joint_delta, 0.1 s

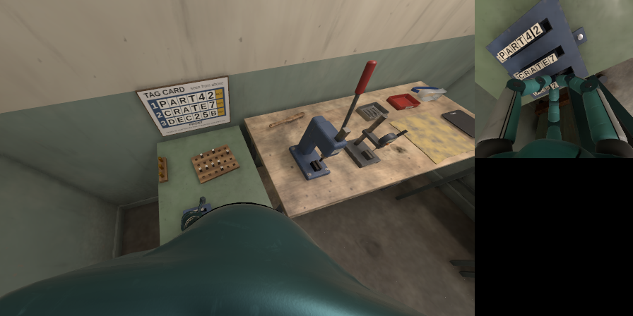R joints -63 -27 138 -7 -69 -171, 189 180 53, 2 2 -100, -59 -80 -3, 11, tips 0 -14 152, 11 7 152, -12 7 152. Torso joints 757. Base. Camera 99 8 788, 53 7 -84, 12 -99 0

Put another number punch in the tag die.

R490501491496506499489t500504498i495497497m505495497 B500500500
